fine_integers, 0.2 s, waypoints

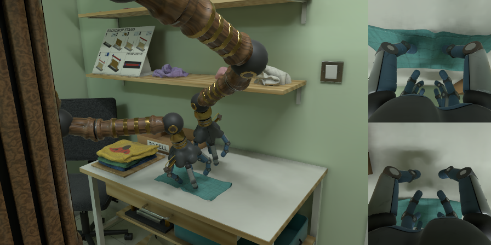R 763 -4 69, 31 0 -95, -67 -71 -22, 70, tips 0 -45 179, 44 0 179, 0 44 179, -44 0 179. L 606 -2 33, 39 0 -92, -65 71 -28, 90, tips 0 54 178, 55 0 178, 0 -55 178, -55 0 178. Base. Camera -357 -725 617, 76 59 -28, 61 -79 -4
76254,-403,6866,-27650,11428,-4386,6965,0,-4482,17876,4442,-3,17890,21,4444,17924,-4444,-8,17921,60585,-174,3286,-10516,25542,-2164,8970,0,5412,17783,5485,-31,17820,20,-5518,17837,-5530,13,17848,0,0,0

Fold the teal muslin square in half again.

76178,-429,6767,-27573,11478,-4325,6841,0,-4444,17875,4473,-3,17885,21,4457,17918,-4457,-8,17916,60412,-174,3014,-10491,25501,-2099,9944,0,6097,17953,5885,-31,17820,20,-5818,17837,-5830,13,17848,2,0,1
